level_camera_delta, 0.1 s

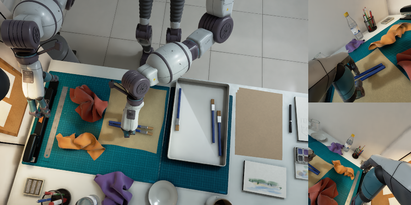R -383 812 273, 0 100 0, -14 0 -99, 119, tips 21 -14 152, 30 130 154, 6 130 155. L -96 1017 205, 1 100 0, 12 -1 99, 7, tips 24 -39 133, 26 -78 135, 9 -55 92. Base. Camera 1038, 1 96 29, 100 -1 0

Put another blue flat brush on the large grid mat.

R500500500i500500500m500500500 L500489500500500500506t500505500i499495500m500500500 B500500500
